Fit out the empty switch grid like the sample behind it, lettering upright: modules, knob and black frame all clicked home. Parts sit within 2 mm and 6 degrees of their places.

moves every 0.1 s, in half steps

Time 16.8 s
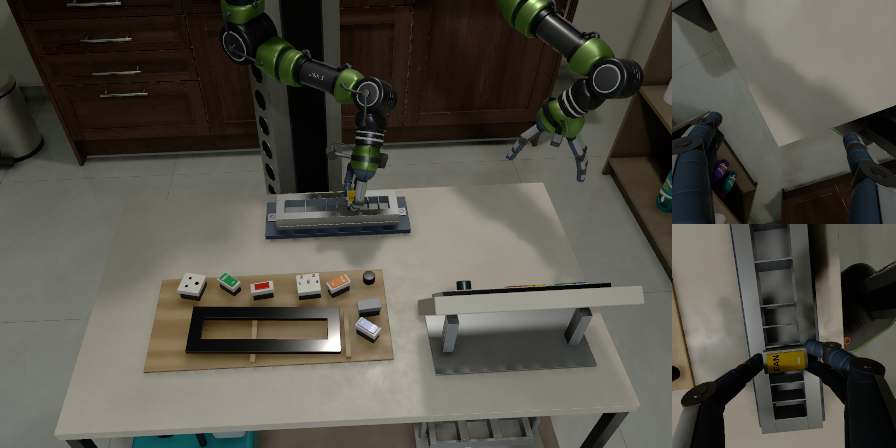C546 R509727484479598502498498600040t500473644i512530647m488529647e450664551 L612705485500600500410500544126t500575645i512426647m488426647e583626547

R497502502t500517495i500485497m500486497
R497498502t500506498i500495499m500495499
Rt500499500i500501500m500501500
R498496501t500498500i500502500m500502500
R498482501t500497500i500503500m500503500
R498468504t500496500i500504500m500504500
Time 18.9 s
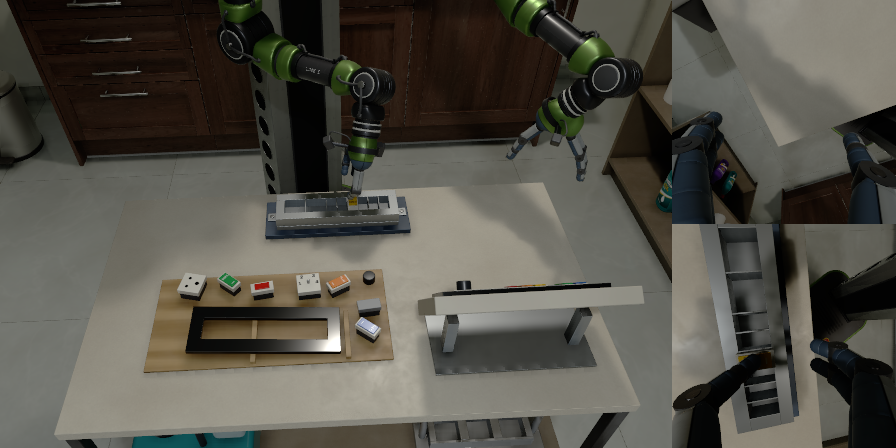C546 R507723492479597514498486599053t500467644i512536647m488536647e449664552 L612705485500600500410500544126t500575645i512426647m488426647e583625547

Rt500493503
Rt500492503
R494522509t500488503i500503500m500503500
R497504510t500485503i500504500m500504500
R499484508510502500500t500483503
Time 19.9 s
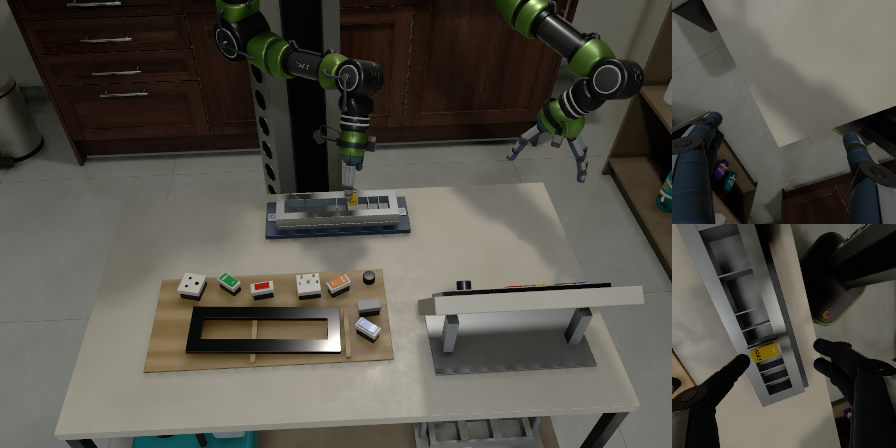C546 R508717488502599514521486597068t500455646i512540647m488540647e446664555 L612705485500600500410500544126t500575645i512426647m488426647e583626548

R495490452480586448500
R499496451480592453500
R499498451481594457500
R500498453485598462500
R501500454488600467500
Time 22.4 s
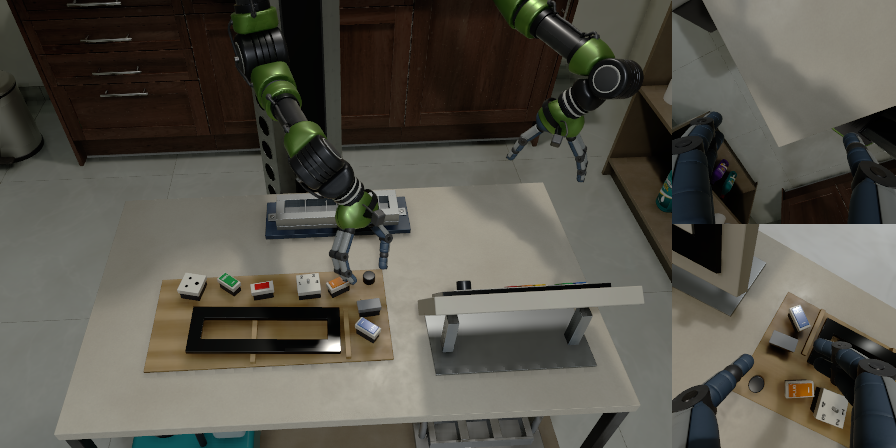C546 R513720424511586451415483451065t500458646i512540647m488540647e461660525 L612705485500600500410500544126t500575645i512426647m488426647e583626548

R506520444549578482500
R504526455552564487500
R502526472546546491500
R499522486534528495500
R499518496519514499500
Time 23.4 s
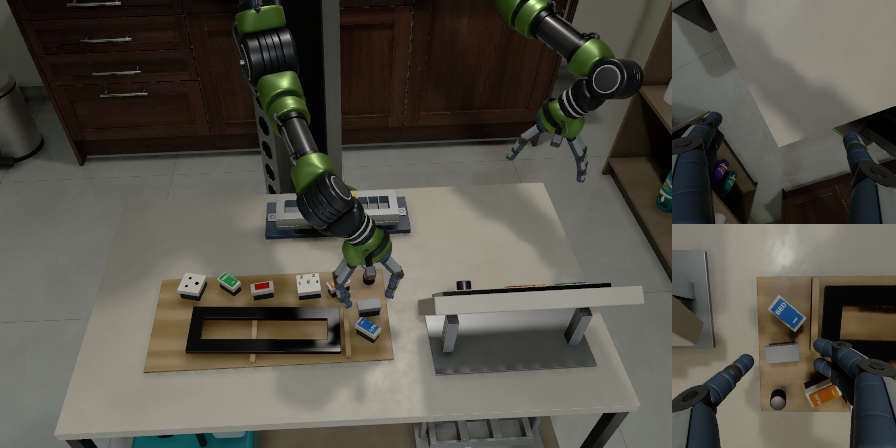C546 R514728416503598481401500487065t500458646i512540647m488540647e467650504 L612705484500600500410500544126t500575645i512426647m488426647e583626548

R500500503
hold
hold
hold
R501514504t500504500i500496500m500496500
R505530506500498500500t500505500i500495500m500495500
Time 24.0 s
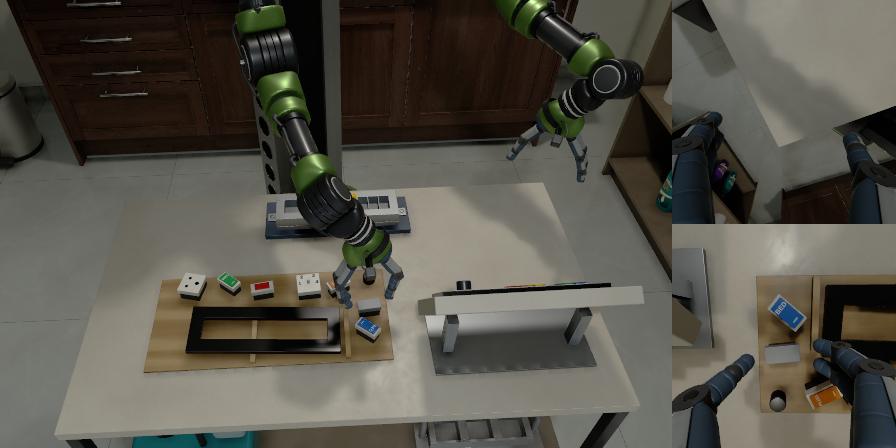C546 R514729416502598481401500487062t500460646i512539647m488538647e467650504 L612705484500600500410500544126t500575645i512426647m488426647e583626548

R505538506t500505500m500495500
R504532505t500505500i500495500m500495500
R500520503t500505500i500494500m500495500
R500510503t500505500m500495500
Rt500505500i500494500m500495500
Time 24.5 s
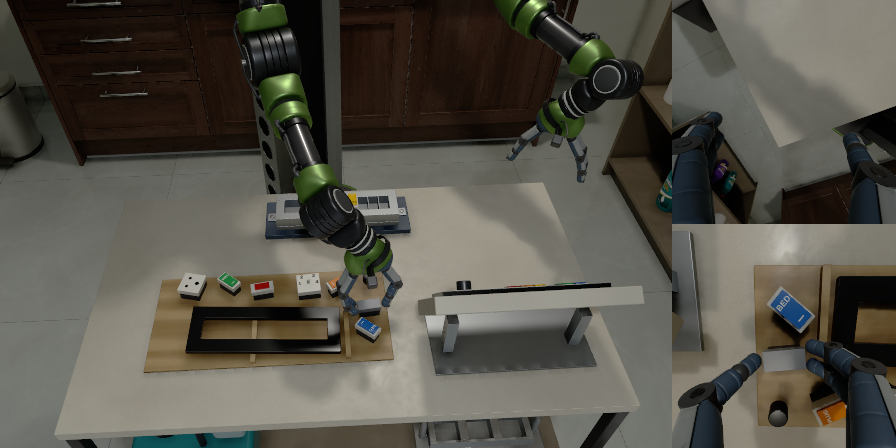C546 R515735417503598481401500486047t500467646i512531647m488531647e468648501 L612705484500600500410500544126t500575645i512426647m488426647e583626548

Rt500506500i500494500m500495500
Rt500506500i500494500m500495500
Rt500505499i500496499m500497499
Rt500513496i500489497m500490498
Rt500522492i500482494m500483495
Rt500524491i500480493m500481494
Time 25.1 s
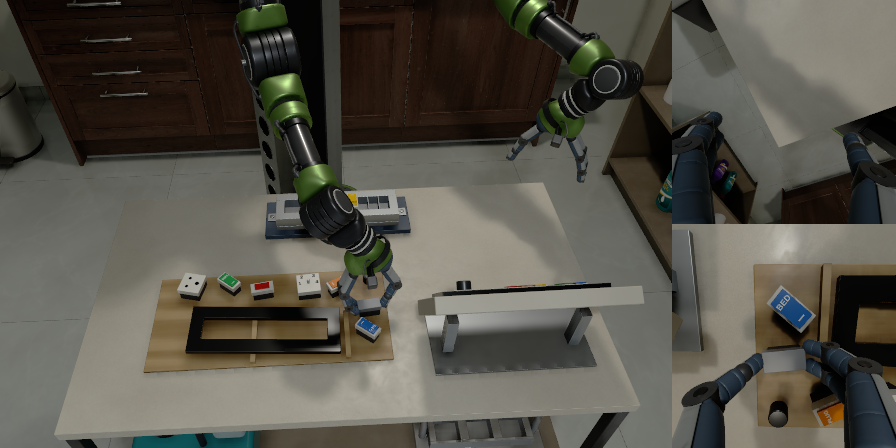C546 R515735417503598481401500486040t500471645i512528647m488529647e468648501 L612705484500600500410500544126t500575645i512426647m488426647e583626548

Rt500524491i500479493m500480494
Rt500523492
hold
R500496503
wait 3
R500474503
R499450506496498501500
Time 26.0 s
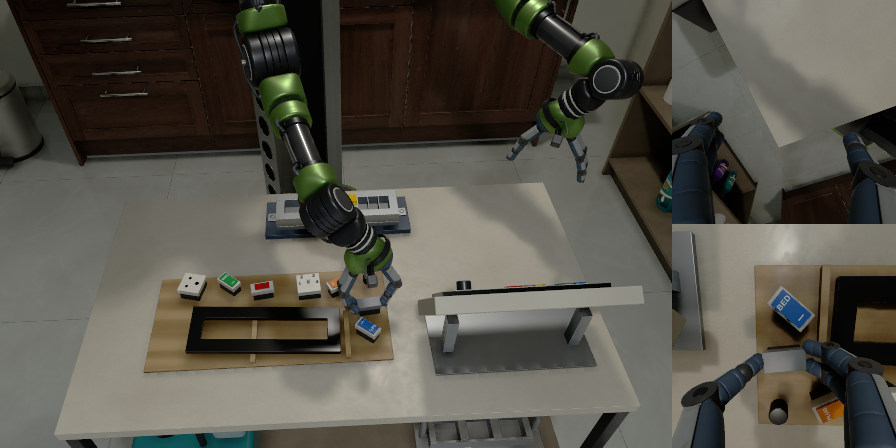C546 R515733417503598481401500486040t500472645i512528647m488529647e468648501 L612705484500600500410500544126t500575645i512426647m488426647e583626548

R501428514481486501500
R498424528464470504500
R498434541448448510500
R499446550440428516500
R500462554446414522500
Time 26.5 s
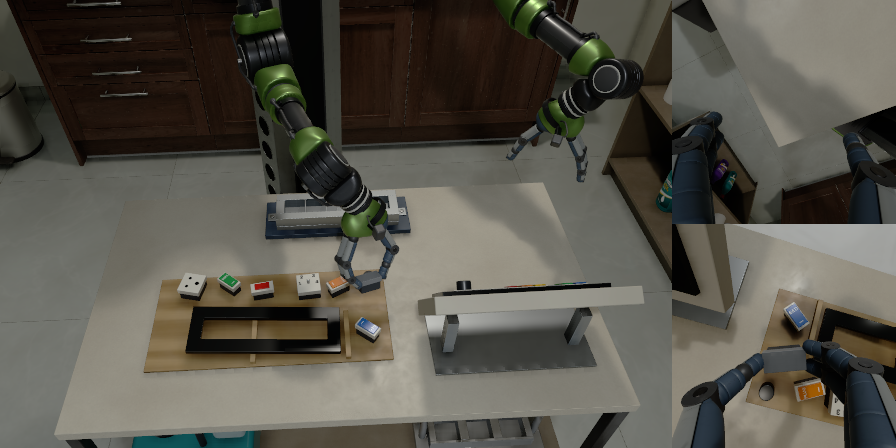C546 R515719423508588453411485456040t500472645i512528647m488529647e463658520 L612705485500600500410500544126t500575645i512426647m488426647e583626548

R498472556456406527500
R497480554469402532500
R500486554475400538500
R500488554482400543500
R500492554484402546500
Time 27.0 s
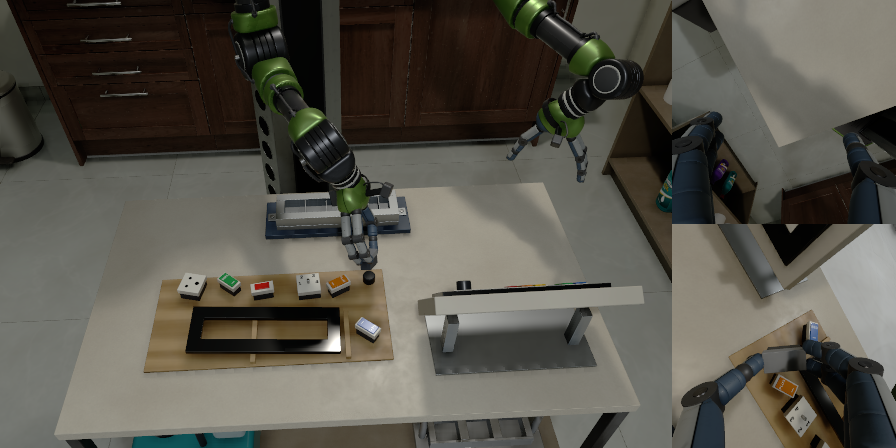C546 R515715434526580447469454417040t500472645i512528647m488529647e460661529 L612705484500600500410500544126t500575645i512426647m488426647e583626548

R500494557484404549500
R500496557482406553500
R501496559477406554500
R501496559474408553500
R502496560473408552500
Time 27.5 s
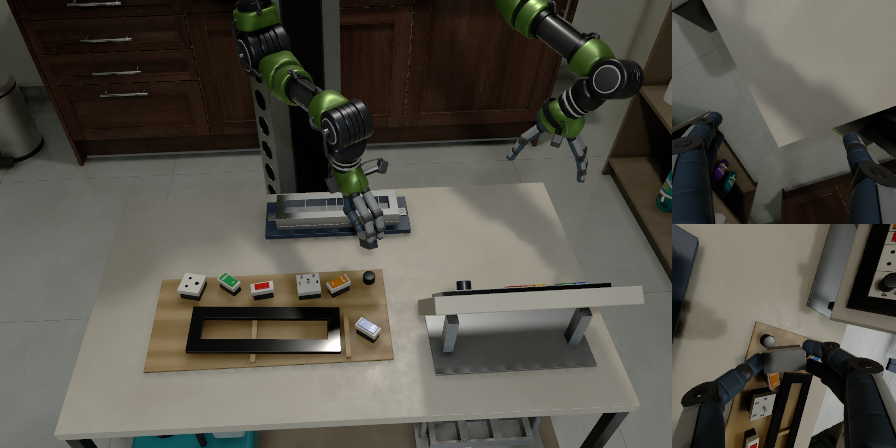C546 R515715447530583453547444432040t500472645i512528647m488529647e461662534 L612705485500600500410500544126t500575645i512426647m488426647e583626548

R500496562472408550500
R501498559474406549500
R500498557474404546500
R499498553476402542500
R498498551479400540500
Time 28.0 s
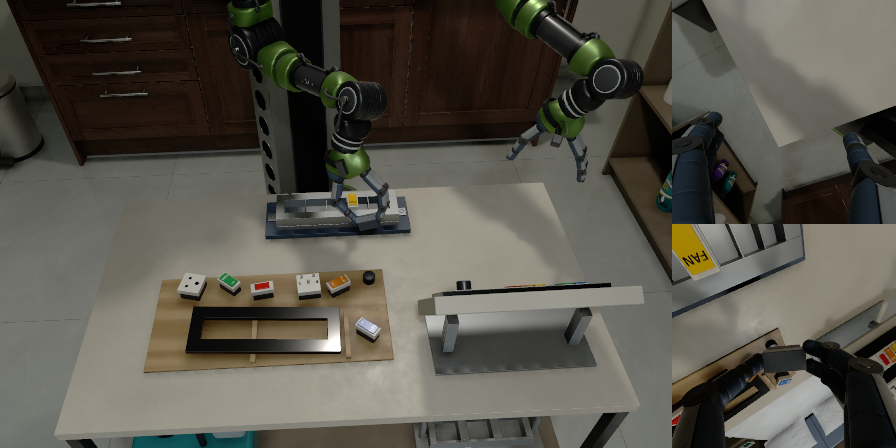C546 R515715459534585459592461495040t500472645i512528647m488529647e456664545 L612705485500600500410500544126t500575645i512426647m488426647e583626548

R498498548483398537500
R499498546488396534500
R499498546493396535500
R500498544497398537500
R501498546502400540500
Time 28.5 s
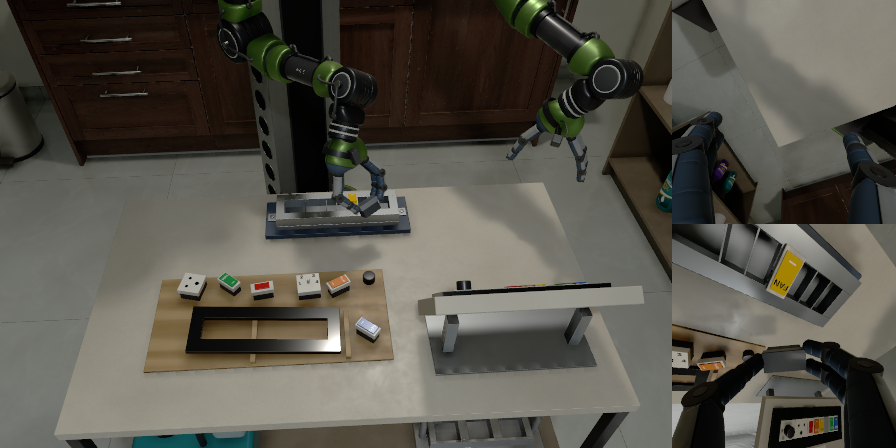C546 R514714469534592480574487566040t500472645i512528647m488529647e448664553 L612705485500600500410500544126t500575645i512426647m488426647e583626548

R504498546507402544500
R504500546510404552500
R505502548512408558500
R505504548512418561500
R504508546512430558500
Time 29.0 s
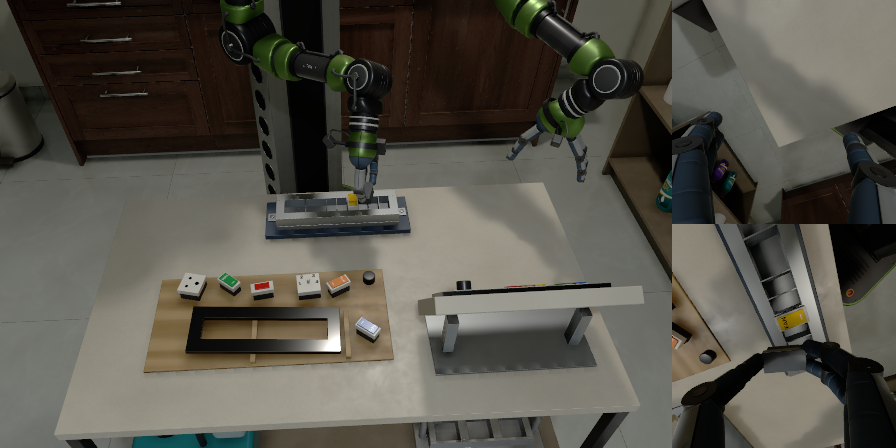C546 R515715479500600501518499598040t500472645i512528647m488529647e450664551 L612705485500600500410500544126t500575645i512426647m488426647e583626547

R504510536509446546500
R502512526505462534500
R501514514503480518500
R499514508
R498514504501498502500
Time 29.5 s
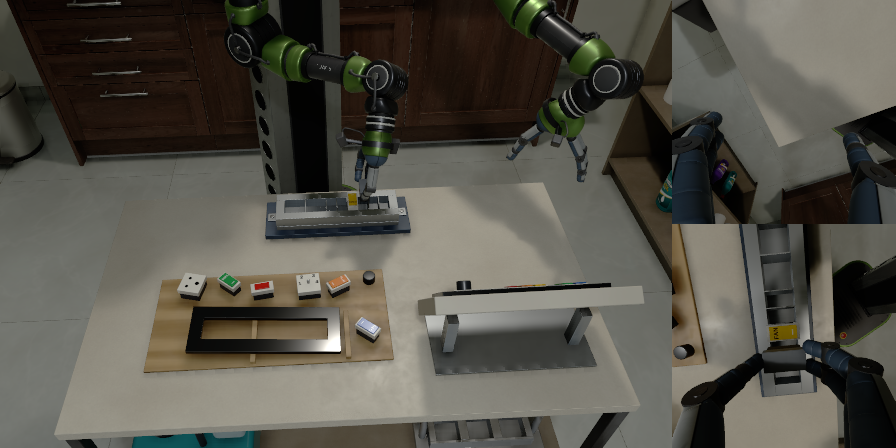C546 R515718484480598502497498600040t500472645i512528647m488529647e453664549 L612705485500600500410500544126t500575645i512426647m488426647e583626548

hold
R498504501
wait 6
R498500501
hold
hold
R497504500
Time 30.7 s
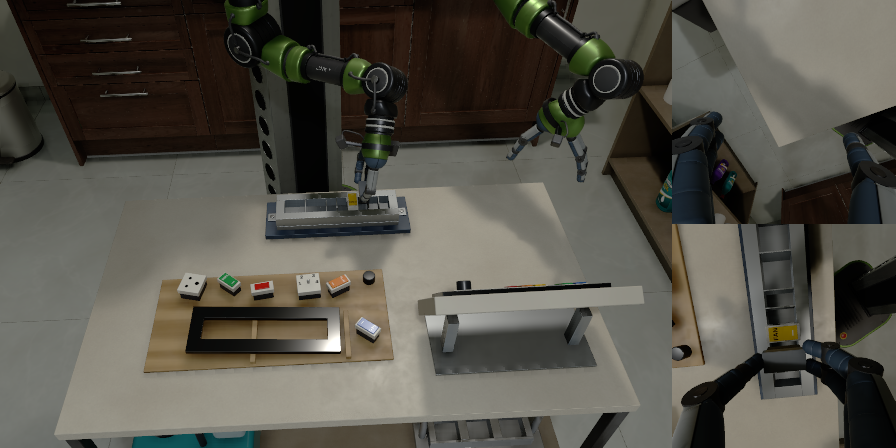C546 R515719484480598502496498600040t500472645i512528647m488529647e453664549 L612705485500600500410500544126t500575645i512426647m488426647e583626548

R496508501499500498500
R496514501
R497518502
R498522501
R498526501t500522493m500479493
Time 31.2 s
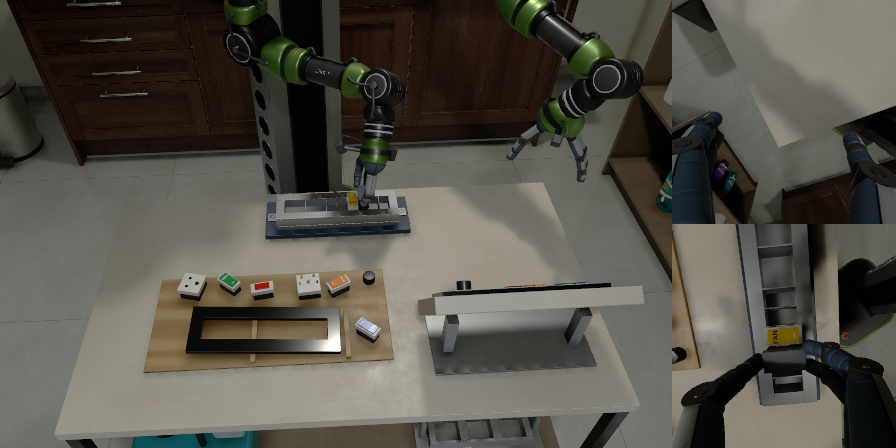C546 R514723484481598501496498600040t500472645i512528647m488528647e453664549 L612705485500600500410500544126t500575645i512426647m488426647e583626548

R498528501
R498526501
R498518501
hold
hold
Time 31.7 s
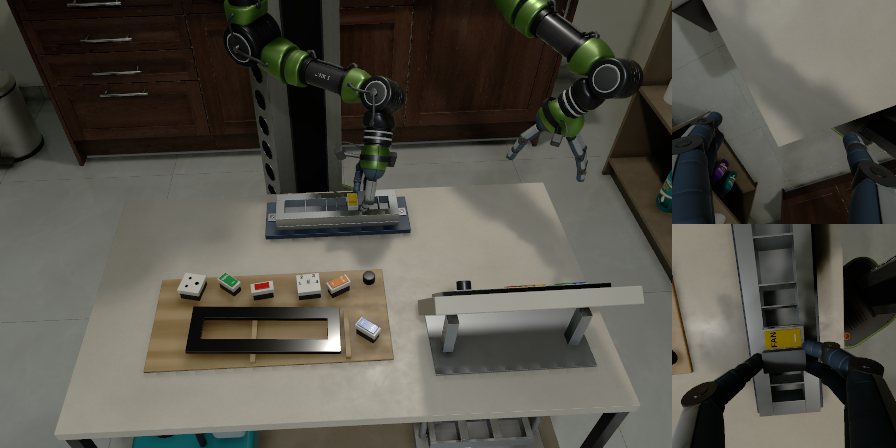C546 R514727484481598501496498600040t500472645i512528646m488528646e453664549 L612705485500600500410500544126t500575645i512426647m488426647e583626547

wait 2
R498502501t500517495i500484496m500484496
R498500501t500506499i500494499m500495499
Rt500499500i500501500m500501500
R498498501t500498500i500502500m500502500
R498488501t500497500i500503500m500503500
R500476503t500496500i500504500m500504500
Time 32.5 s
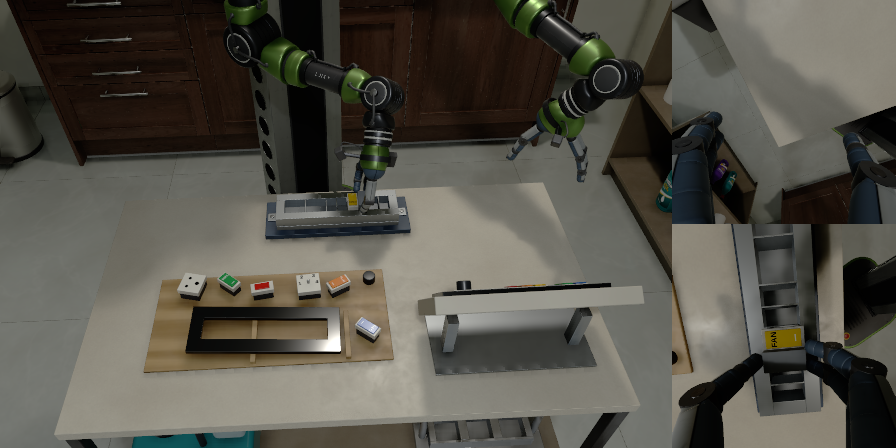C546 R514727484481598501496498600045t500469645i512531647m488531646e453664549 L612705485500600500410500544126t500575645i512426647m488426647e583626547

R499462508506500501500t500494500i500506500m500506500
R497458520513500501500m500504500
R494466536520500500500i500503500
R495482551523500501500
R495498548520500500500
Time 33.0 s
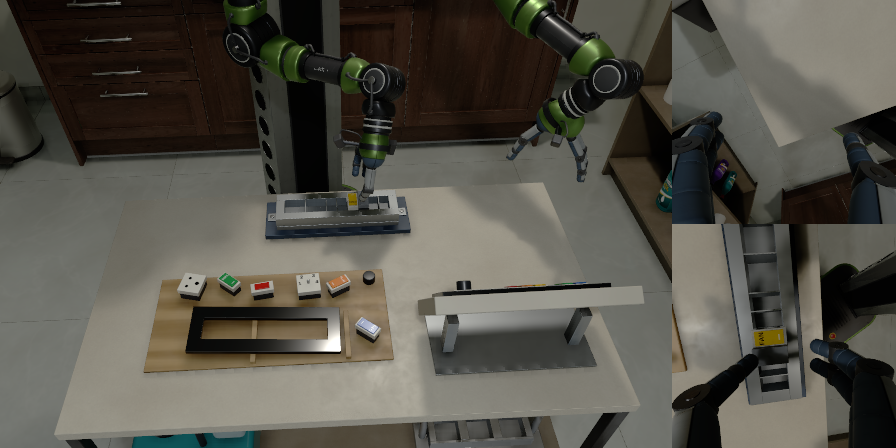C546 R513720489481598511496489599056t500463645i512536647m488536646e452664550 L612705485500600500410500544126t500575645i512426647m488426647e583626548

R496508535
R497516517
R498520507503500500500
R497522500
R496524501t500499501
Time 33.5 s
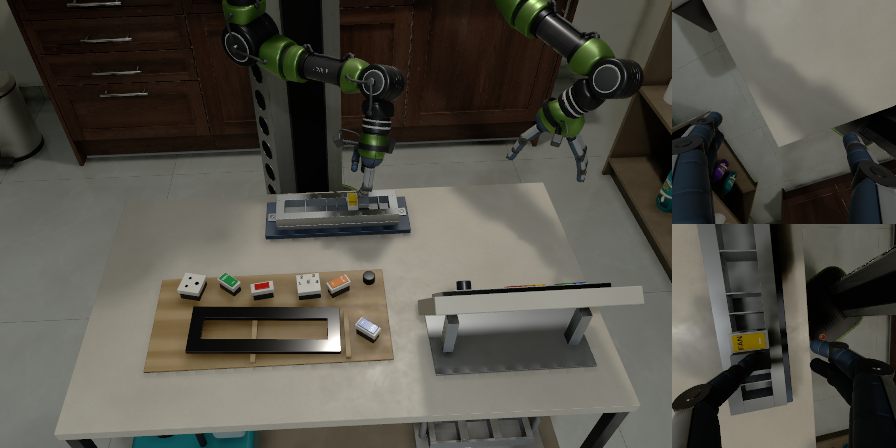C546 R513722493480597516496483599054t500465644i512536647m488536646e452664550 L612705485500600500410500544126t500575645i512426647m488426647e583626548

R493532500t500497501
R490538503t500494502
Rt500492502
R490534507t500490503
Rt500490503
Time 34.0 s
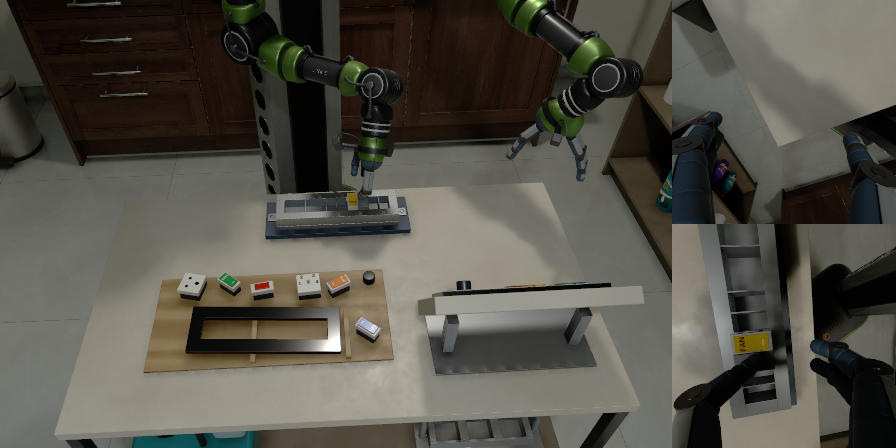C546 R513724492481597513496486599051t500468643i512536647m488536646e451664550 L612705485500600500410500544126t500575645i512426647m488426647e583625547

Rt500488504
Rt500487504
R492522506i500499500m500499500
R495506506t500486504
R498486507510500500500
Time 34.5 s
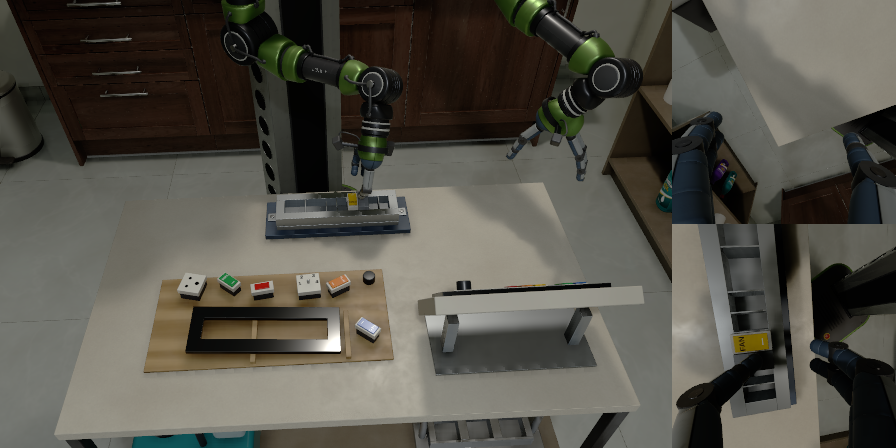C546 R513724492481597513496486599052t500467645i512536647m488535646e451664550 L612705485500600500410500544126t500575645i512426647m488426647e584625547

R496476501508508494500t500486503i500499500
R492470493504522485500
R484470482496546471500t500502499
R476474473491566457500t500508498
R471482467487584452500t500509498
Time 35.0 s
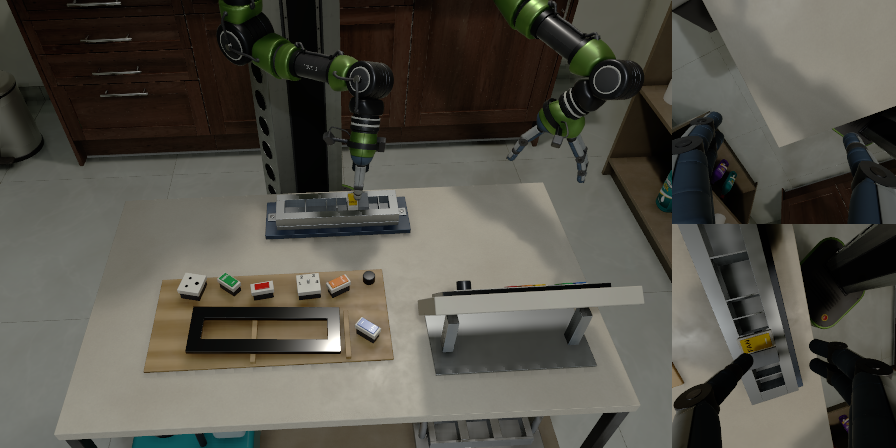C546 R512719490499599516516485598060t500458647i512535647m488535646e448664553 L612705484500600500410500544126t500575645i512426647m488426647e583626548

R470488462485592452500
R473494463484598457500
R476498463485600462500
R477500465485602466500
R478500464489604471500
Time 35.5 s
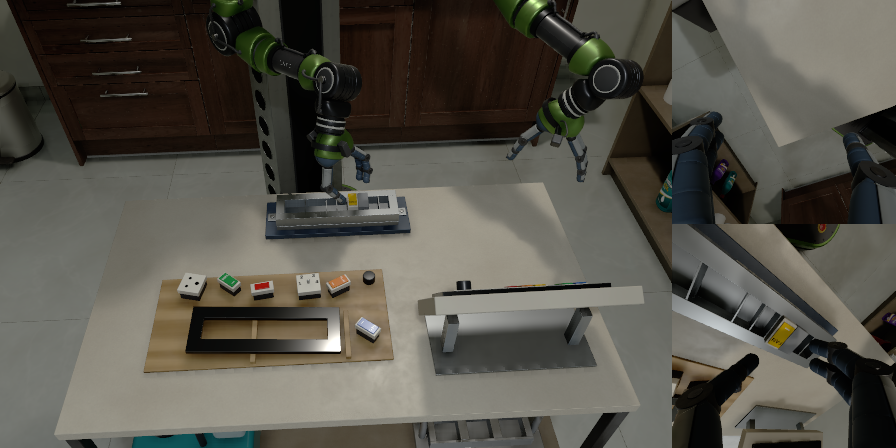C546 R507717481535593492572479566055t500464646i512535647m488535646e441663561 L612705485500600500410500544126t500575645i512426647m488426647e583626547

R478500464493606473500
R478500464497606475500
R478500464502606476500
R479500461508606474500
R478500456513604471500
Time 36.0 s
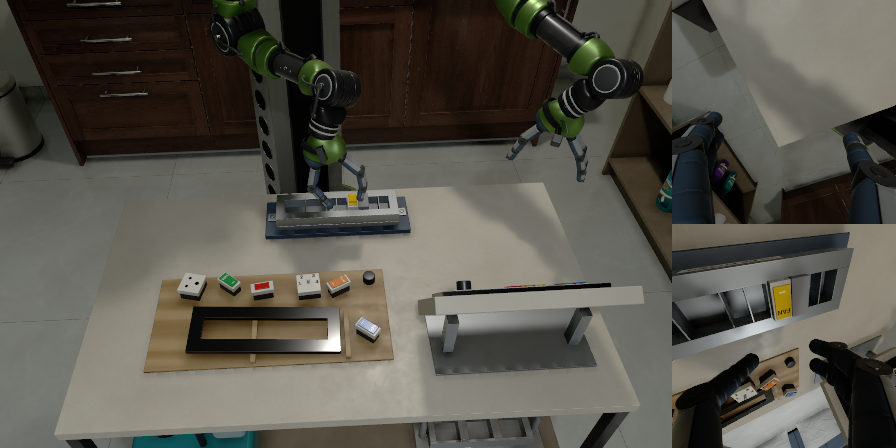C546 R503717472533586462593463496054t500464646i512535647m488535646e444664558 L612705485500600500410500544126t500575645i512426647m488426647e583626547

R477500455518602467500
R476500453522598462500
R475500452524598458500
R473500450521596455500
R471500450521596455500
